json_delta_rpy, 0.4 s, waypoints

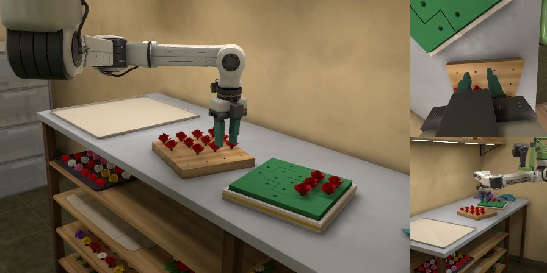R 811 -17 91, 1 0 -100, -99 16 -1, 38. Base. Camera 9 -755 484, 66 67 -33, 73 -69 4

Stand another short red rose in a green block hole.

{"arm": {"position": {"x": -24.2, "y": 87.8, "z": -7.3}, "rotation": {"roll": -0.3, "pitch": 0.3, "yaw": -6.7}}}
